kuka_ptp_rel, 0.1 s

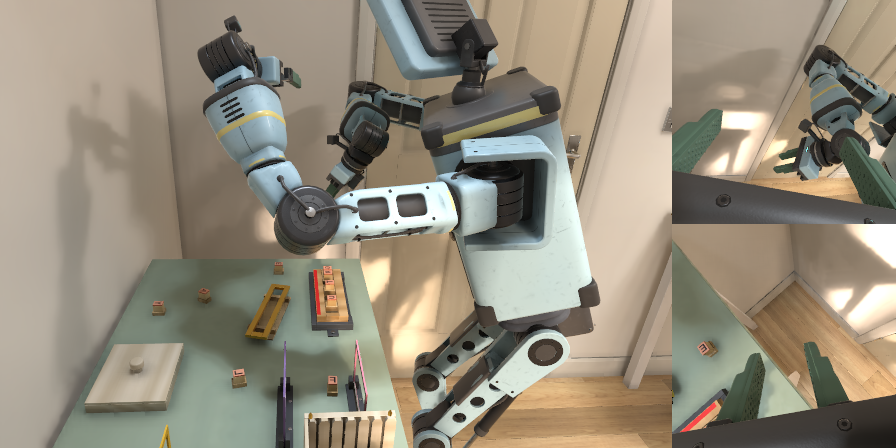R joints 119 27 -97 134 -116 100 121, 411 -105 168, 51 -13 -85, -26 -97 0, 38. L joints 104 29 -35 85 -61 81 -22, 511 74 483, -7 -94 -33, -99 2 15, 110. Torso joints 437. Base. Camera 199 1078 651, 14 -90 -42, -98 -17 4

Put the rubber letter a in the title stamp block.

L: PTP_REL {A1 -0.58, A2 2.96, A3 -2.85, A4 -0.09, A5 -4.59, A6 -0.81, A7 3.98}
